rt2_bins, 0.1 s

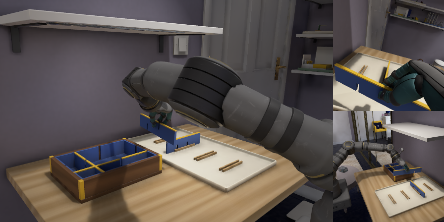R 628 -80 118, 50 -15 -85, -20 -98 5, 2, tips 13 31 105, 18 46 106, 3 46 106. Base. Camera -8 457 360, 72 -65 -23, -67 -74 3

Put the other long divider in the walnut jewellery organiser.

0 135 139 128 128 127 153 255 128 128 128 128 128 128 128 128 128 128 128 128
